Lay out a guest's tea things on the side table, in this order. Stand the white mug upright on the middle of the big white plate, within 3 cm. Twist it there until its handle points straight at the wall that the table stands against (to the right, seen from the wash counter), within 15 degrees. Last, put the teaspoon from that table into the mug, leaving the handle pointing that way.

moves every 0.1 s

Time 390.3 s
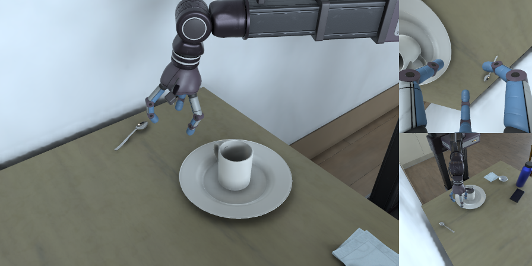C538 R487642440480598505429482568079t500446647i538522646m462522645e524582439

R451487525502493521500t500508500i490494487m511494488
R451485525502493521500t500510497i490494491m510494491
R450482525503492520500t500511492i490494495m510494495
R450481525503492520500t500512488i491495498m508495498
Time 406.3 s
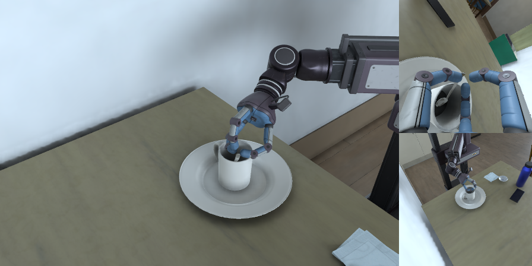C538 R521644412452544425413471539015t500485633i514508632m487508632e575617456

R500465500e501471502
R500466500e500471501
R500471500e500472500
R500479500e499476499
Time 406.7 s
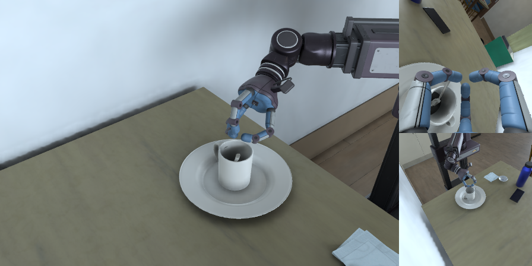C538 R521635412451543424413471539015t500485633i514508632m487508632e576607457

hold
hold
hold
hold
R501499506499500501500t500495500i504502500m496503500
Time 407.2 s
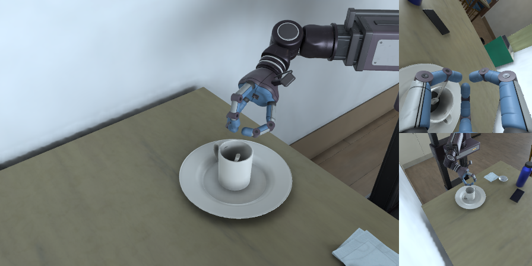C538 R521631412452545425413471539015t500485633i514508632m487508632e575603456

R502497514t500489500i509505500m491505500
R503495524497500502500t500485501i513508500m487508500
R504493531497500502500t500485505i515509507m485509507
R505493533497500502500t500485511i515509512m485509512
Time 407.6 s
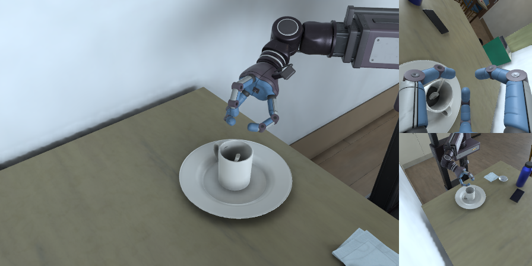C538 R522629419451542424413471540045t500469635i526515634m474515634e577604462

R505493531497500502500t500489510i511506511m489506511
R504494526497500502500m494503506
R503496520
hold
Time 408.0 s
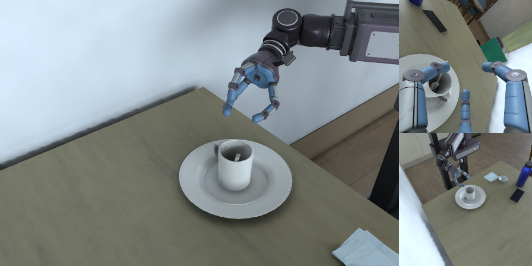C538 R523627428450538422414470541069t500458645i537521645m463522645e578603470

R500499505
Rt500499501
hold
hold
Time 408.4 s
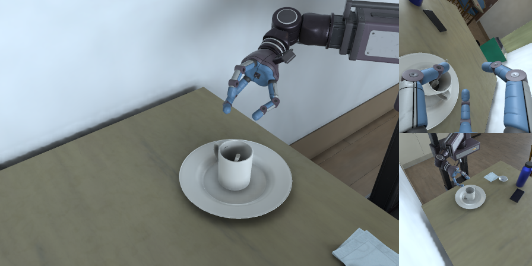C538 R523627429450538422414470541070t500457646i537521645m463522645e578603471

hold
hold
hold
hold
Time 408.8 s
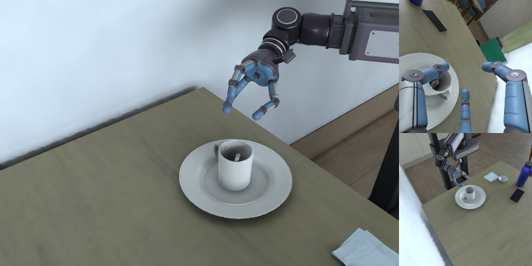C538 R523627429450538422414470541070t500457646i537521645m463522645e578603471

hold
hold
hold
hold
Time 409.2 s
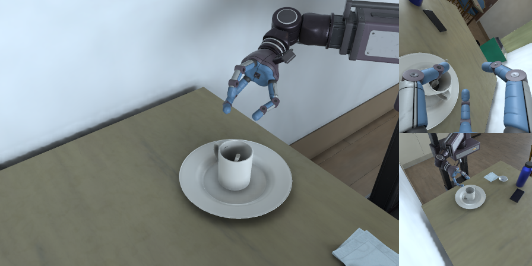C538 R523627429450538422414470541070t500457646i537521645m463522645e578603471

done
